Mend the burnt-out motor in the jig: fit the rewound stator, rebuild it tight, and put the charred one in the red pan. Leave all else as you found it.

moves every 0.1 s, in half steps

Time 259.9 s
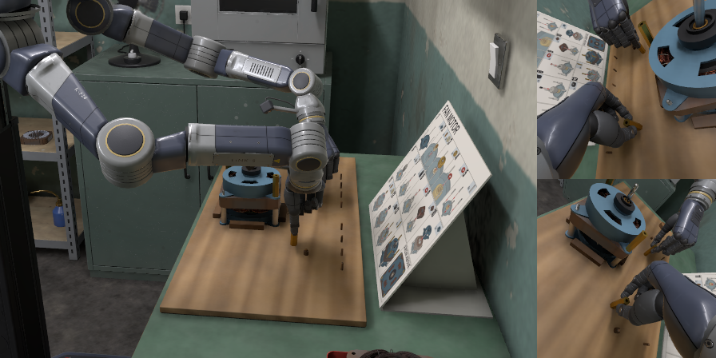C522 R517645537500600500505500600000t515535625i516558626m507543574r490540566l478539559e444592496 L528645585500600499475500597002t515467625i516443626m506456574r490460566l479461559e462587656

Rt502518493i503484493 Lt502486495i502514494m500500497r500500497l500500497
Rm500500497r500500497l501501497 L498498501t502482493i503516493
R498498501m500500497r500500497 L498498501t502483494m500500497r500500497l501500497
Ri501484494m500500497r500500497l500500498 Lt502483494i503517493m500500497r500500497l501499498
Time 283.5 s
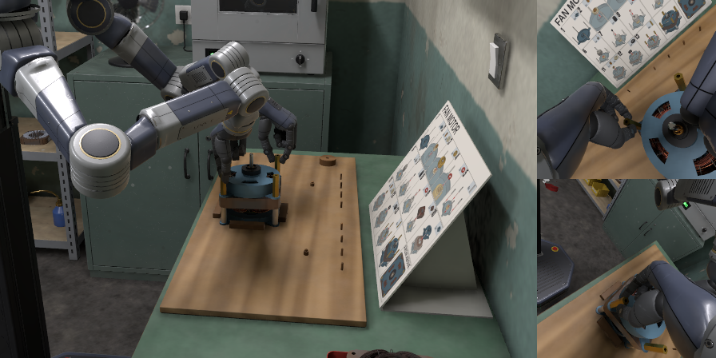C522 R480627560500600500470500595001t515535624i516558624m506544573r490540564l479540558e436591485 L509627586500600500402501522000t515464624i516442625m507456572r490460564l479461558e448607655

R497500499500560500500t502516494i502487495m500500497r500500497e458518474 L498500501501560502500t501485495m500500497r500500497e497488534
R497498499500594500500t502515495m500500497r500500497l500500498 L496498500502594499500i501515494m500500497r500500497l501499498
R496498500500604500500i502486495m500500497r500500497l500500498 L496498502500604500500t503485495m500500497r500500497l500500498
R497498499500604500500t503514495m500500497r500500497l500500498 L498500501500604500500m500500497r500500497l500500498
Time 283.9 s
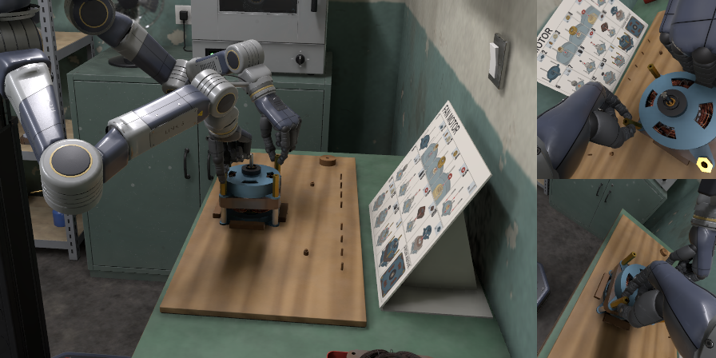C522 R480627559500600500530500596000t514536623i516558625m506544569r490540560l479540555e425596479 L509627585500600501432499573000t514464624i516442625m507456568r491460560l479460555e448604663

R497498499499602498500 L499498503498602501500
R496498502499602498500m500500497r500501498l500501498 L498498501498602501500m500500497r500499498l500499498
R496498502500606500500 L498500501498606501500
R496498502500608500500m500500497r500501498l500501498 L498500501500608500500m500500497r499499498l500499498
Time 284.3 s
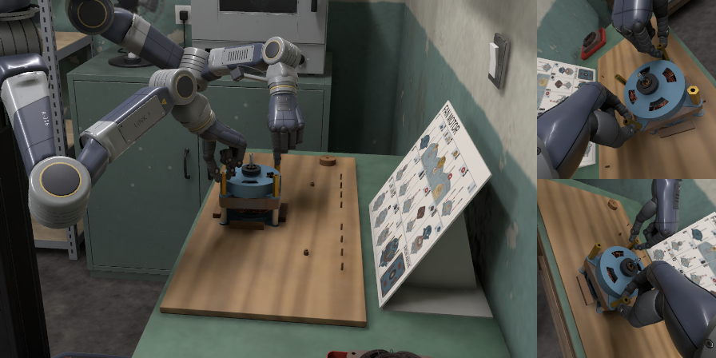C522 R480627559499600500589500546000t515537623i517558625m506544565r490541558l478541553e420604483 L509627586500600501504499600000t515464624i516442625m507456565r491459558l479460553e457595660

R496498502499610498500e547528573 L498498501500610500500
R496498502499604498500 L498498501501604502500
R496498502499564498500m500501499r499501499 L497498499499564503500m500499499r500498499l500499499
R496498502497522499500
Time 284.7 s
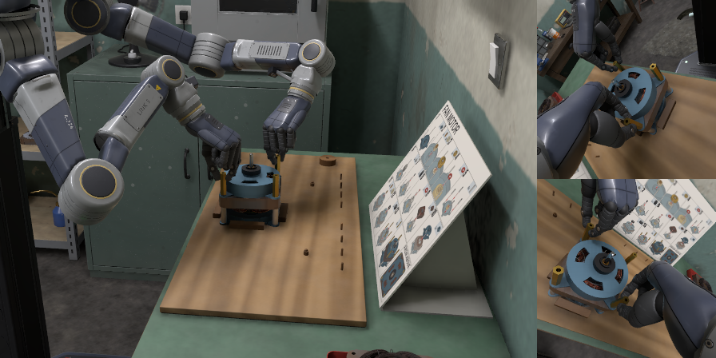C522 R480627559501600501598500480000t515536623i517558625m507545563r490541556l478541551e428610498 L509627586500600500566500575000t517464624i516442625m507456563r490458556l478459551e467583645

L496496500500504500500
hold
Rt502510497i501489496r500501500 Lt500489496i502511496
Rt501504499i500496499 L496498500t500496499i501504499
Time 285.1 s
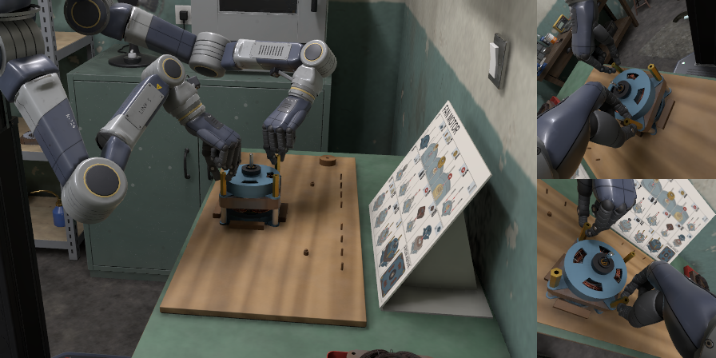C522 R480627559501600500598499478001t515536623i517558625m507545563r490542556l478541551e429610498 L509627586500600500567500574000t516464624i516442625m507455563r490457556l478458551e467583645

R496498502500498500500t500499500i500501500r500499500 L496498502502498499500t500501500i500499500
Rt500498500i500502500r500499500 L496500502502496499500t500502500i499498500
R498500501500490500500t500498500i500502500 L496500502500490500500t500503500i499497500
R498500501500454500500e478490459 L498500501500454500500e482522543
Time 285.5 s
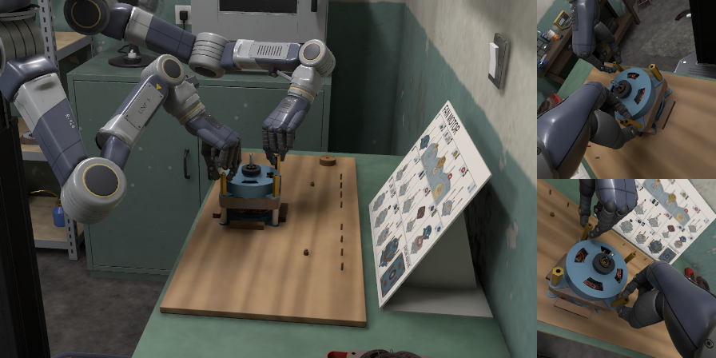C522 R480627559500600500598500482004t515534624i516561625m507545563r490541556l478541551e428609497 L509627586500600500565500576005t516467624i516440625m507455563r490457556l478458551e466584646

R500498500500416500500 L498500501500416500500t500502500m500500502r500501501l500501501
R497498499500396500500t500498500i500501500m500498503r500500503l500499501 L496498502500398500500i500499500r500501502
R497498499500392500500t500497500m500499503r500499503l501497503 L496496500499392498500t499502500i500499500m499501507r500502506l501502505
R499498498500394500500i499501500m500497505l501498505e491448443 L496498500499394498500i500499500m499501504r500501504l501501503e447546549
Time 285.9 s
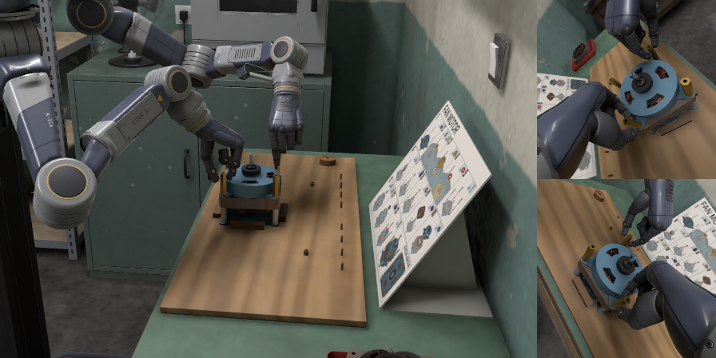C522 R480628560500600499591501542006t515532624i516562625m507544565r490541558l478541552e420604483 L509627586500600501508499600007t516469624i515438625m507455564r490458557l478459552e456595661

R502498499502398499500i499501500m500498504r500500502 L497498499497398499500i500499500m500501507l501502503
R502498499503400501500t500499501m500498504r500500502l500500503 L499500498498400501500m500500505r500500502l500501504
R500496500503400501500m500501505r500500506l500500503 L497500499500400500500m500500505r500501505
R500496500502398499500t500504500i500496500m500502505l500500503 L497500499500400500500t500496500i500504500l500500503
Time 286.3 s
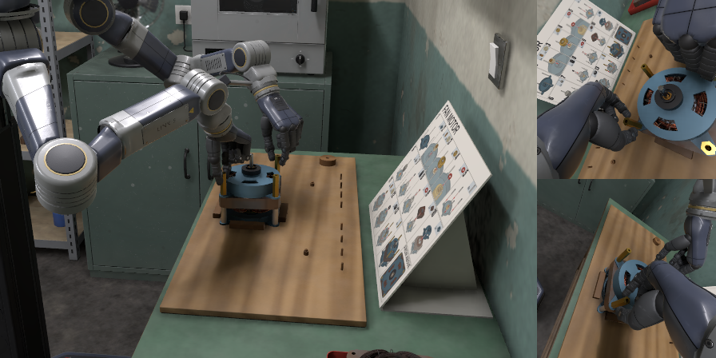C522 R480627559500600499526501597008t514530624i515564625m507542571r490540562l478539558e426594478 L509627586500600500429500570009t515470624i515436625m506457573r490460563l478461558e448603664

R499498503502398499500t500505500 L497498499500398500500r500500503
R499498503503422501500t500505500i500495500 L498498501502422499500t499496500i500505500e514506461
R498498501502462499500t501502499 L498498501502462499500t500498500i500502500
R498498501500490500500t501508497i501492497m500500498r500500498l501500498 Lt500497499i501504499m500500499r500500499
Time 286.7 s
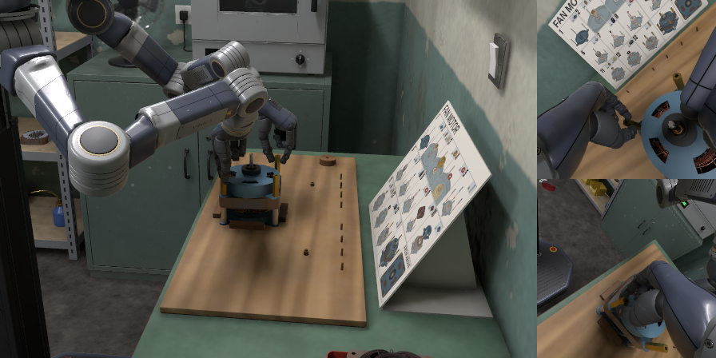C522 R480627560500600501471500596003t515534624i516559626m507543574r490541566l478539560e436589484 L509627585500600500403500523003t515466624i516440626m506457574r490460566l478461559e449605657

Rt502514495i503486494m500500497r500500497 L496500502t501490497i502510497m500500497r500500497l501499498
R498498501500530500500t502516495i503486494m500500497r500500497l501500497 L496500502500530500500t502485495i503515494
R497498499499574498500i502486495m500500497r500500497e450518465 L496500502501574502500t501486495m500500497r500500497l501499497
R496498500499598498500m500500497r500500497l501501497 L496500502501598502500t501485495i502516494m500500497r500500497
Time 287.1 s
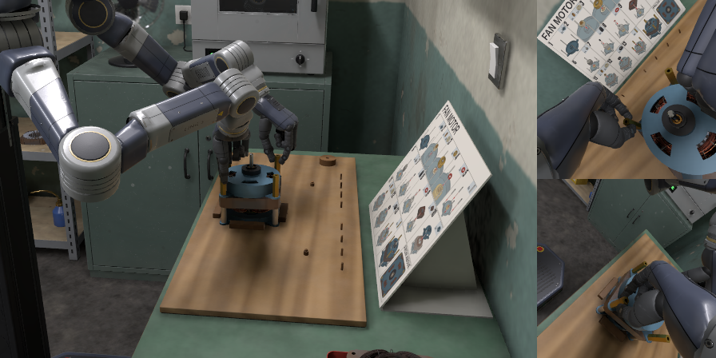C522 R480627560500600500496500600000t515536624i517557625m507544570r490540562l479539556e431591480 L509627586500600500412499547000t515464624i517442625m506457571r490460563l479460557e448604661

R496498500500602500500m500500497r500500497 L496500502500602500500t502485495m500500497r500500497l500500498
R497498499500600500500m500500497r500500497l500500498 L498498501497600499500m500500497r500500497l500500498
R496500500500596500500i503485494m500500497r500501497l500500498 L499498503498596501500m500500497r500500497l500500498
R496500502500596500500 L498500501500596500500
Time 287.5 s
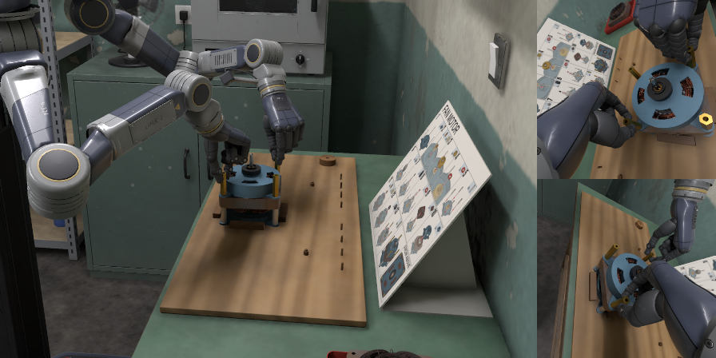C522 R480627559500600500566500575000t515536624i516558625m507544567r490541558l479540553e421597477 L509627586500600501468499595000t515464624i516442625m507456567r490460559l479460554e452598664

R496498502500600500500m500500497r500501498l500501498 L498500501500600500500m500500497r500499498l500499498
R496498502499604498500 L498498501498604501500e559442444
R496498502499606498500 L498500501499608503500
R496498502500602500500t502510497i501488496m500501499r499501499l500501500e555524583 L498498501500602500500t501489496i502512496m500499499l500500499
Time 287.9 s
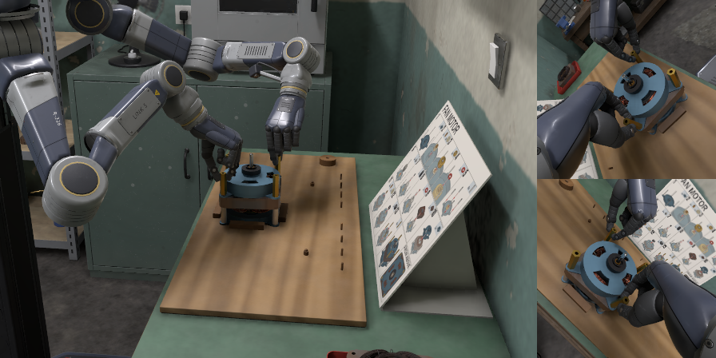C522 R480627559500600501600500507000t514536624i517558625m507544564r490541557l479540552e425606489 L509628586500600501544499590000t516464624i516442625m507456564r491459558l479459552e463587653

R496498502498564501500t501504499i500496499m500501500r500501500l500500501 L497498499500562500500t500496499i500504499m500499500l501500500
R496498502t500499500i500501500m500500501r500500501 Lt500501500i500499500m500500501l500500501
R496500500497500499500t500498500i500502500l500499500 Lt499502500i500498500
R497500499497490499500t500497500i500503500r500499500 L496500500500492500500t499503500i499497500
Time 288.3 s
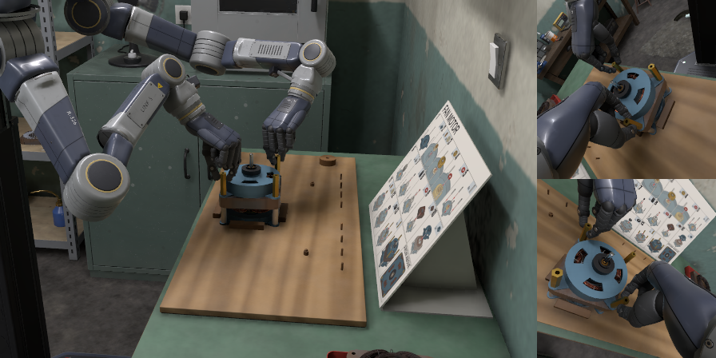C522 R480627559501600500598499479003t514534624i516560626m507544564r490542557l478540552e430607496 L509627586500600500566500575003t516466624i516440625m507456565r491459557l478459553e467582646

R498500501498454501500 L498500501500454500500i500498500
R498500501499414503500e456478430 L498500501500416500500i500498500e461546571
R497498499500396500500t501498500m500500502r500499502l501500502 L496498502500396500500t500501500m500500502r500500502l500500501
R497498499502392499500i499501500m500497504r500499506l501499505 L496498500500392500500t500502500i500498500r500501504
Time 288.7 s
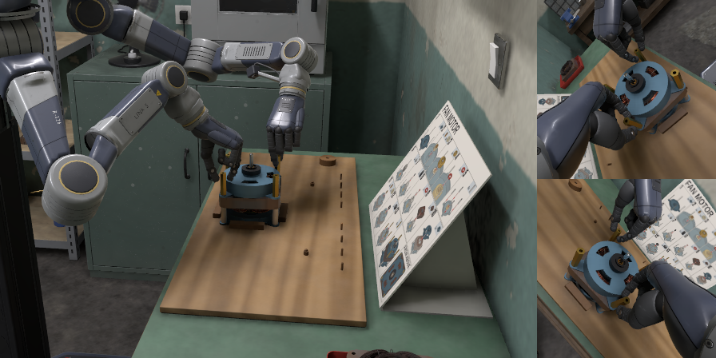C522 R480628559500600499594501533006t514532624i516562626m507544565r490541558l478540552e423603484 L509628586500600501518499598006t515468624i516438625m507456566r491459558l478459553e459591659

R497500499502394499500t501498500m499499507 L496498500499396498500m500502504l501502503
R500498500502398499500i499501500 L497498499497400499500m500502504l501502503e451554519
R502496499502400499500r500500502l500500502 L497498499498400501500m500502504r500500502l501501503
R503496501503400501500i500499500m500501503r500500503l500500503 L498498501500400500500i500501500m499499505r499500505l500500504
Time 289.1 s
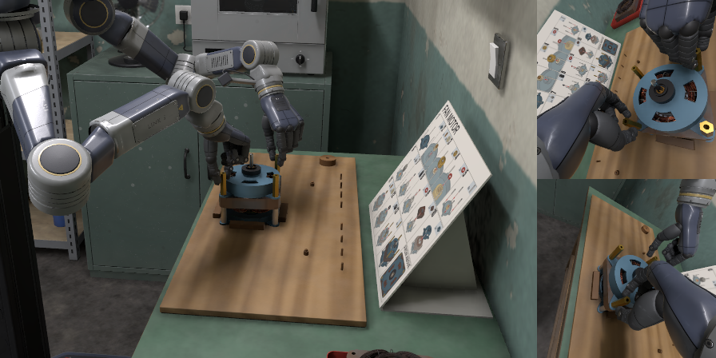C522 R480628559500600499544501590008t515530624i515564626m506543571r490540563l479539557e424593476 L508627586500600500444500583007t515470624i516436625m507458570r491460562l479461557e449602664

R501498502503398501500t500504501i501494500 L498500501500398500500t500496500i500505500
R497498503500398500500 L497500499500398500500
R497498503502424499500t500505500i500495500 L498500501502424499500i500505500m500499501
R498498501502466499500t500503499i500497499 L498500501502464499500i500501499
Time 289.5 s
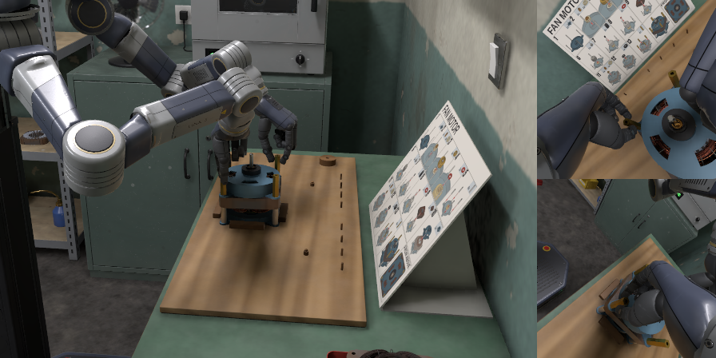C522 R480627560500600500476500597004t515533625i516559626m506543574r490540566l479539559e436588482 L509627586500600499404501527003t515466624i516440626m506457574r490460566l479461560e448607657

R498498501500492500500t501509497i501491497m500500498r500500499l500500498 Lt500495499i501507498m500500499r500500499l500500499
Rt501514495i502486494m500500497r500500497l501500497 Lt501488496i502512495m500500497r500500497l501500497
Rt502516494i503484493m500500497 Lt502485494i503516494
Rt502517494i503484494m500500497r500500497l501501497 Lt501486495m500500497r500500497l501500497
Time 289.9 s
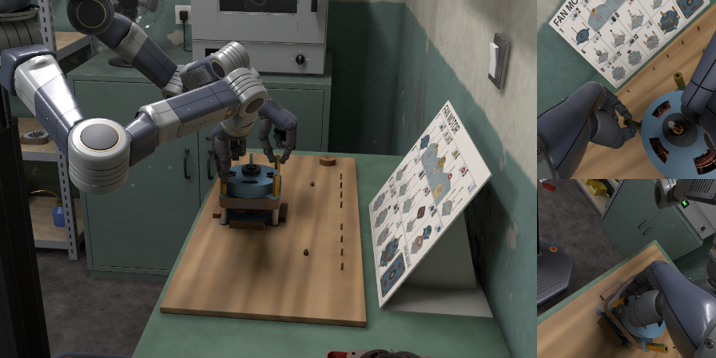C522 R480627560500600500472500596001t515535624i516557625m506544571r491540563l479539557e436588483 L509627586500600500403500523000t516464623i516442625m506456572r490460564l479461557e448607656

R497498499500510500500m500500497r500500497e495496493 L496498500500510500500t501486495i502516494m500500497r500500497
R497498499500548500500m500500497l500500498e469506474 L496498500500550500500m500500497l500500498
R497498499499586498500m500500497r500500497l500500498 L496500502501586502500m500500497r500500497l500500498
R496498500499600498500 L496498502500600500500m500500497l500499498
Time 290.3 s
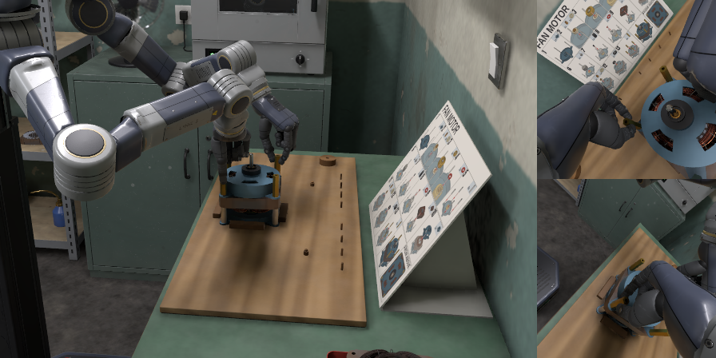C522 R480627560500600500506500600000t515535624i517557625m506544567r491540560l479540554e430590478 L509628585500600501416499555000t515464623i516442625m506456569r490460560l479461555e448605661

R496498500500600500500m500500497r499501497l500501498e445546493 L496498502500602500500m500500497r500499497l501499498
R496500500500600500500 L499500503500600500500
R496500500500600500500t502515495i502483493m500500497l500501498 L499498503498600501500t503486495m500500497r500499498l500499498
R496498500500602500500 L499498503498604501500
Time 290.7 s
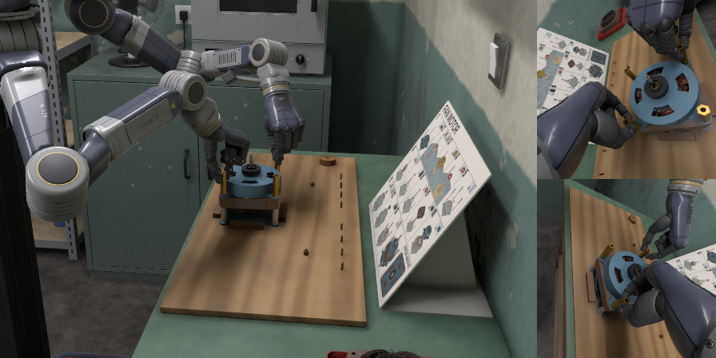C522 R480628559500600500574500568000t515536624i516558625m506544564r490541557l479541552e420599479 L509628586500600501478499597000t515464623i516442625m506456565r490459558l479459552e453597663

R496498500500606500500m500501498r500501499l500501499 L499500503498608501500
R496498500497608499500 L498498501500608500500i503515494m500499498r500499499l500499499
R496498500498608501500t502514495i503484494e557524582 L498498501500606500500t502487496i503514495m500499499
R496498500500578500500t501507498i501492497e551504558 L498498501498578501500t501494498i501507498
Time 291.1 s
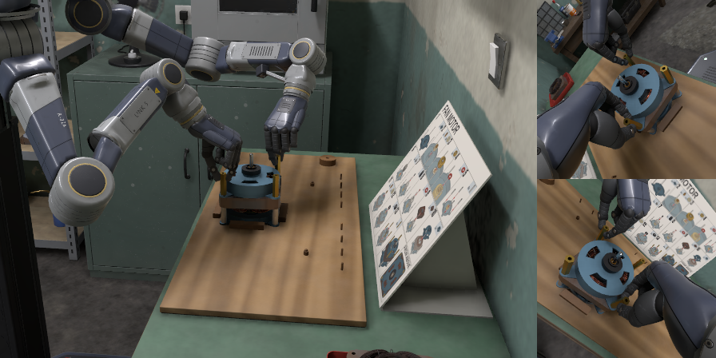C522 R480627559500600501600500493001t515536624i516558625m506545562r490542556l478542551e427607493 L509628586500600500555499583000t516464623i517442625m506455563r490458556l478458551e465585649

R496498500497532499500t499500500i500501500m500499501r500499500 Lt499500500i499500500m500501501r500501501l500501501
Rt500499500i500502500 Lt499501500i499499500
R496498500498498501500t500497500i500502500 L496498502502498499500t499503500i499497500
R498500501498470501500t500496500i499502500 L498500501502470499500
